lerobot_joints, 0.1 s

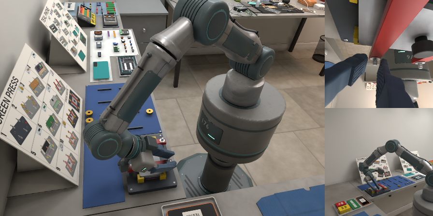R joints -12 52 82 13 96 -153, 467 149 63, -78 5 -63, -23 -95 21, 22. Torso joints 106. Base. Camera 754 540 657, -41 -65 -64, -87 49 6
{"j1.pos": -12.2, "j2.pos": 51.6, "j3.pos": 82.0, "j4.pos": 12.5, "j5.pos": 96.1, "j6.pos": -153.1, "grip.pos": 24, "t1.pos": 106.3, "forward.pos": 0.0, "left.pos": 0.0, "turn_left.pos": 0.0}

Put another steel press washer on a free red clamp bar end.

{"j1.pos": -12.2, "j2.pos": 50.9, "j3.pos": 82.1, "j4.pos": 12.6, "j5.pos": 96.8, "j6.pos": -152.9, "grip.pos": 24, "t1.pos": 106.3, "forward.pos": -0.1, "left.pos": 0.2, "turn_left.pos": 0.0}
